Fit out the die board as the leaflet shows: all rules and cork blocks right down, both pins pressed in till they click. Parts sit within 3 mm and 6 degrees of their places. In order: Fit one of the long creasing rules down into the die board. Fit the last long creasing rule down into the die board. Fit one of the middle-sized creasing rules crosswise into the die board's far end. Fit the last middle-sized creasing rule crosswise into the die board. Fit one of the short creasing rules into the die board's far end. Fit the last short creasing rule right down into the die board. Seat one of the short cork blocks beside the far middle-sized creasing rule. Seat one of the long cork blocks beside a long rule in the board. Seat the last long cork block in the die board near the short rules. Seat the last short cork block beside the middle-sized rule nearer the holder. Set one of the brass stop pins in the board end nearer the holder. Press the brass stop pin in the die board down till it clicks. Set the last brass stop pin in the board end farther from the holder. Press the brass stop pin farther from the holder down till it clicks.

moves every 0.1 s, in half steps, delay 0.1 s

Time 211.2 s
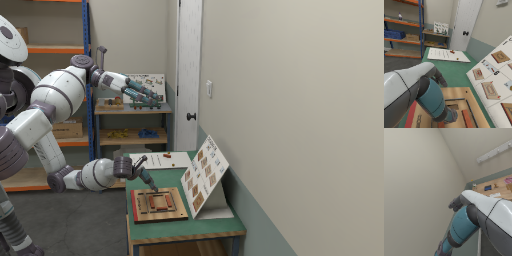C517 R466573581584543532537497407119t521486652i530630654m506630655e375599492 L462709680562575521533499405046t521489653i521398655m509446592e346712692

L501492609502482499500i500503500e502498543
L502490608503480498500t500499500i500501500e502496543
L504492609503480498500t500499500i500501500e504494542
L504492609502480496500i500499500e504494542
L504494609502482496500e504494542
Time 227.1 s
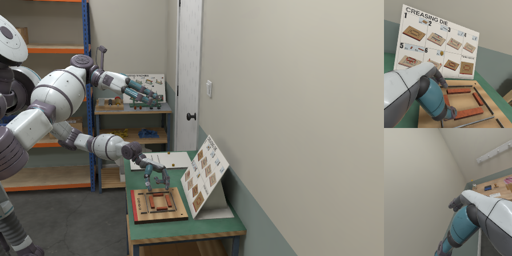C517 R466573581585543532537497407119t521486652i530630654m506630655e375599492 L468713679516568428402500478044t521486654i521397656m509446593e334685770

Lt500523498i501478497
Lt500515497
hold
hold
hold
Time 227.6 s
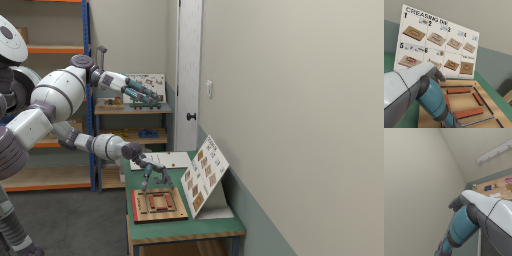C517 R466573581585543532537497407119t521486652i530630654m506630655e375599492 L468713679516568428402500478083t521513652i521372653m509446593e334685770

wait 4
L503500510t500491502i500503501
L504500522t500487502i500507502
L506498538506502501500t500486501i500510501
L505498551510502503500t500488500i500510500
L509496566512502503500t500490500i500509500
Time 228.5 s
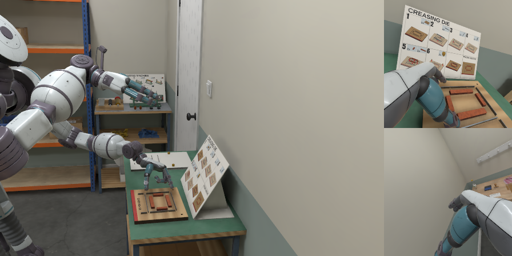C517 R466573581585543532537497407119t521486652i530630654m506630655e375599492 L469714683516569429402500478068t521501654i521380655m509446593e334683772

L509498576518502504500t500491500i500509500
L511496589522502503500t501491495i500510500
L513492598524502505500t501489488i500511494
L514492606526502505500t502491485i501510489
L514490606528502507500t501494488i502509485
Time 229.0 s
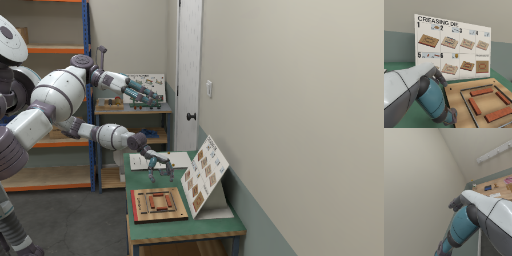C517 R466573581585543532537497407119t521486652i530630654m506630655e375599492 L471713704512579440402500480042t522484648i522397653m509446593e336671783

L514490606528502507500t501494491i502508486
L514492606526502505500t500492495i502509492
L514492606526502505500t501490497i502509497e509450528
L512494608526502505500t500497499i500500499e508452524
L514492606528502504500t500500499i500500499m500500498
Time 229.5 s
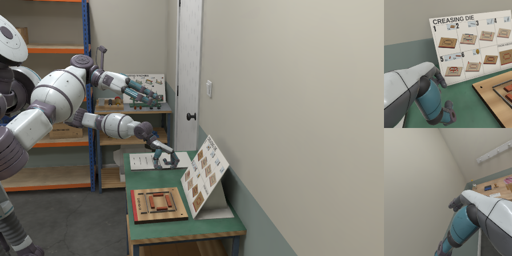C517 R466573581585543532537497407119t521486652i530630654m506630655e375599492 L475711732507592460402500482022t524471634i525413636m509446593e338658791

L513494605528504504500t500505500i500503500m499500500
L513500605529502506500t500501500
L515500604526502505500t500496500i500505500m500500501
L513504598525502504500
L511508589524502502500t500496500
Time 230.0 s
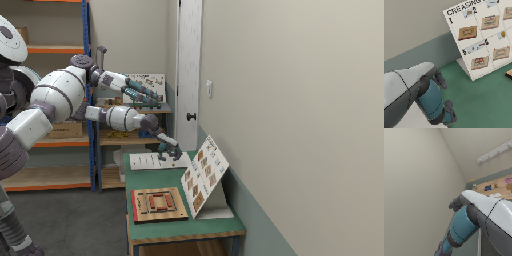C517 R466573581585543532537497407119t521486652i530630654m506630655e375599492 L478711760502598483401500485020t524471633i525416635m508446593e340649794

L509516573520502503500t500497500
L510520560517500503500t500501500i500501500
L505528541511500502500t500500499i500503499m500500498
L502532523507500500500t500499500i500500501m500499500
L502530509504500499500i500501500m500499500
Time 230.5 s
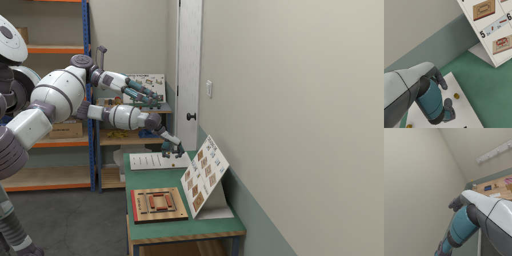C517 R466573581585543532537497407119t521486652i530630654m506630655e375599492 L481716779500600499401500486014t524468633i526419635m509446592e342649794

L501522502i500499500m500500501
L499512498i500499500
hold
hold
hold
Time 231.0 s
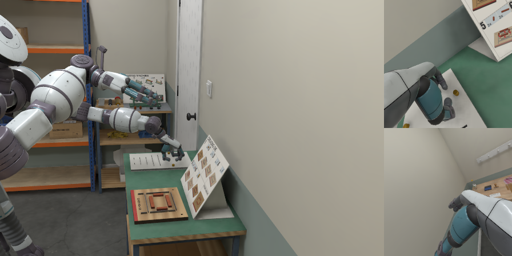C517 R466573581585543532537497407119t521486652i530630654m506630655e375599492 L481720780500600500401500486014t524466633i526418635m509446593e342650793

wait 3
L503502490
L504506482
L505514476
L506518478e510508493
L504520485
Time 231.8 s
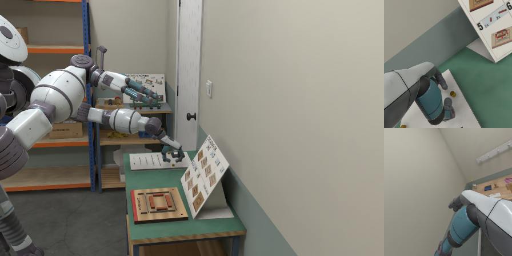C517 R466573581585543532537497407119t521486652i530630654m506630655e375599492 L481721777500600500401500486014t524466633i526418635m509446593e343652792

L502516496498500501500
L500514500
L500510500
hold
L500504500
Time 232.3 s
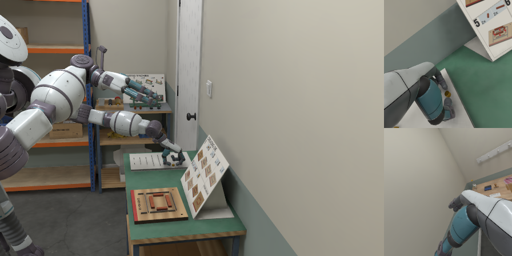C517 R466573581585543532537497407119t521486652i530630654m506630655e375599492 L482725775500600499401499486014t524466633i526418635m509446593e344653791

hold
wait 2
Lt500497500i500503500
Lt500495500i500505500
hold
Li501505500
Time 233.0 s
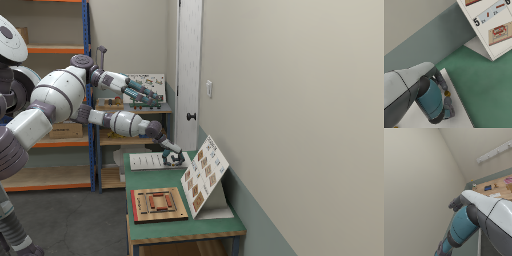C517 R466573581585543532537497407119t521486652i530630654m506630655e375599492 L482725775500600499401500486008t524462633i526422635m509446593e344653791

Li501505500
Lt500499500
Lt500497500i500504500
Lt500496500i500499500
Lt500499500
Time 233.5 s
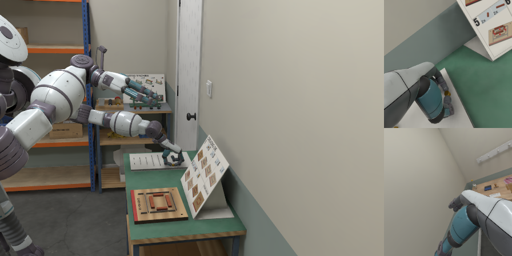C517 R466573581585543532537497407119t521486652i530630654m506630655e375599492 L482725775500600499401500486003t524460633i527426635m509446593e344653791

Lt500499499i500502499
Lt501497498i501506498m500500496
Lt501495497i501508497
Li501506498m500500496
Lt501494498i501506498m500500496
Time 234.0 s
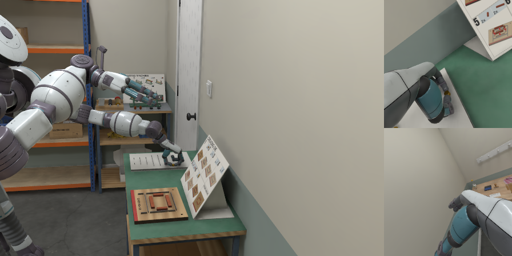C517 R466573581585543532537497407119t521486652i530630654m506630655e375599492 L482726775500600499401499486002t524459633i527427634m509446589e344653791

Lm500500496
Lm500500496
Lm500500496
L500496500
L500486500m500500496
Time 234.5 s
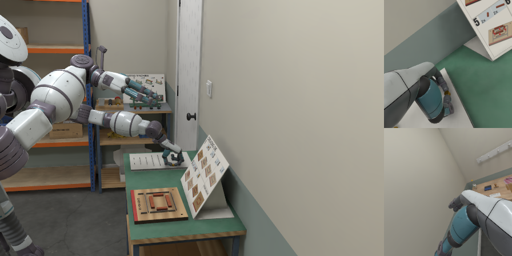C517 R466573581585543532537497407119t521486652i530630654m506630655e375599492 L482725775500600499401500486001t524458633i527427635m509445583e344653791

L499472498
L498458494
L501454477m500499499
L503456453
L505464429
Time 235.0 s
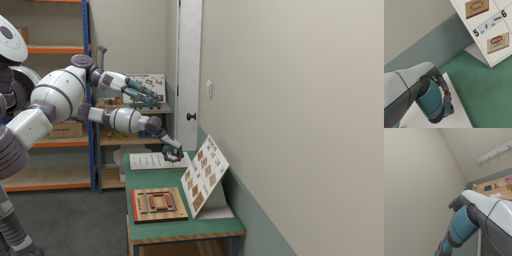C517 R466573581585543532537497407119t521486652i530630654m506630655e375599492 L482717772500600499401500486002t524458633i527427635m509445579e344651792

L506470411
L506476401
L506482394500500500500e529520476
L506484394
L506488391
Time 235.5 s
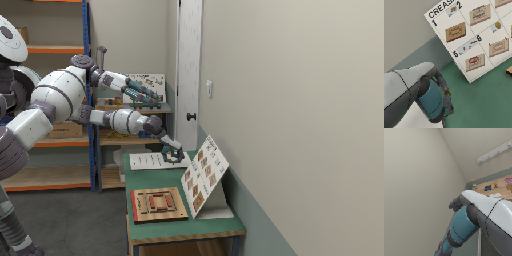C517 R466573581585543532537497407119t521486652i530630654m506630655e375599492 L483710748500600500401500486002t525458633i527427635m509444579e349654788

L506492391
L508494390
L508496392
L505502392500500500500e540530453
L507504398e540526453
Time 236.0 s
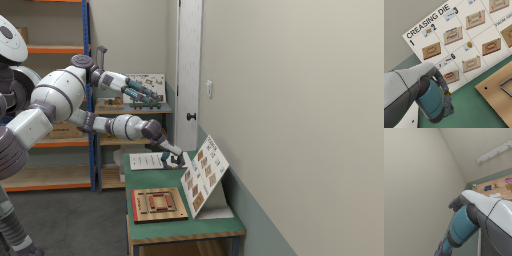C517 R466573581585543532537497407119t521486652i530630654m506630655e375599492 L485709717500600499401500486002t524458633i527427635m509444579e360664775

L505508406e537526453
L504514418e529526456
L503518430
L505522449
L502530469
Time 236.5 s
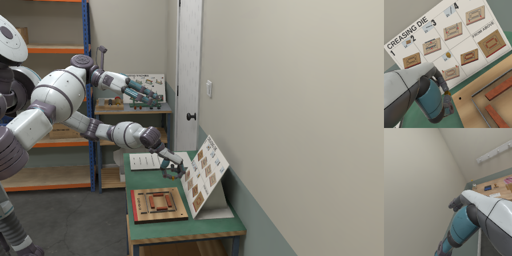C517 R466573581585543532537497407119t521486652i530630654m506630655e375599492 L486712699500600499401500485002t525458633i527427635m509444579e367669766

L501532484499500498500
L501524494
L500514500
hold
hold
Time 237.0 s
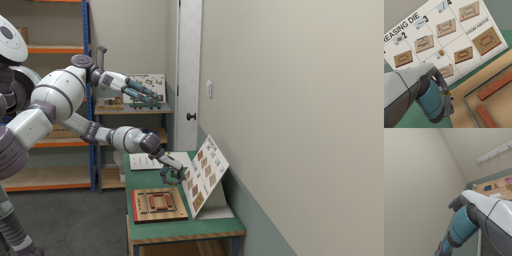C517 R466573581585543532537497407119t521486652i530630654m506630655e375599492 L486718696501600499401501485002t525458633i527427635m509444579e367673762

hold
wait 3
L500504500
L500508500
L500510500501500502500
L500510503
